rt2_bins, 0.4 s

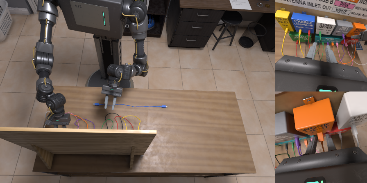R 753 -34 187, 56 10 -82, 17 -98 0, 31. L 577 209 275, 82 0 -57, 1 -100 0, 31. Base. Camera 955 375 1261, -46 -2 -89, -18 98 7

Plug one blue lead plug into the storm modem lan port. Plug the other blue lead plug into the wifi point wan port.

0 107 117 147 132 109 121 183 128 123 128 128 128 128 183 128 128 128
